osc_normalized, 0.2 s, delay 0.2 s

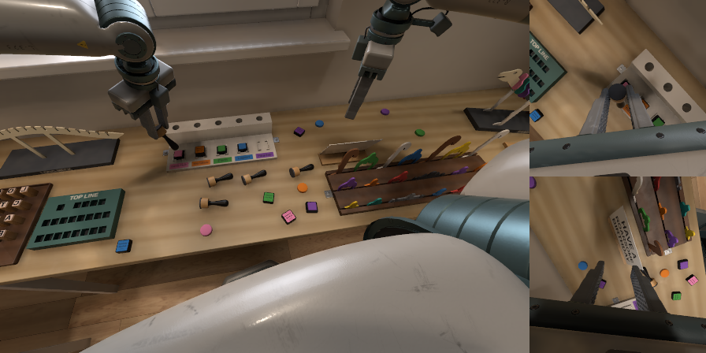R 447 -400 189, 0 -1 -100, -74 67 0, 50. L 586 101 156, 22 21 -95, 69 -72 0, 31. Base. Camera 119 -26 548, 49 -19 -85, -35 -94 0

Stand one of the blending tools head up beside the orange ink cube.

[0.000, 0.000, 0.000, 0.000, 0.000, 0.000, 0.22, 0.129, -0.173, -0.017, 0.089, -0.220, -0.212, 0.61, 0.000, 0.000, 0.000]
